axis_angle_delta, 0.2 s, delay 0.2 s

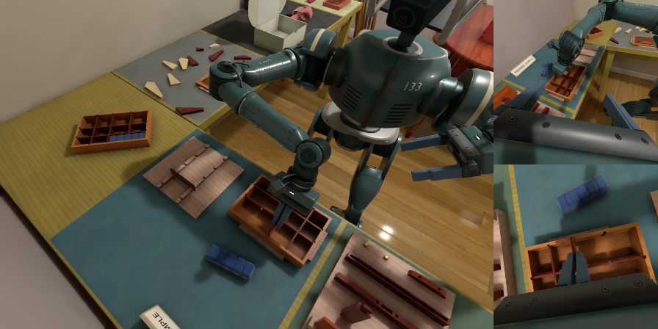R 515 -105 60, 46 -8 -89, -17 -99 0, 4. L 344 101 258, 29 -82 -50, -94 -15 -29, 110. Base. Camera 809 -58 655, -55 -27 -79, -48 88 3

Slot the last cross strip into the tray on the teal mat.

right position: 0.0 0.0 -0.6; rotation: 0.18 0.93 -0.33 0.3; gripper: 0.0
left position: 0.0 0.0 0.0
base: 0.0 0.0 0.0
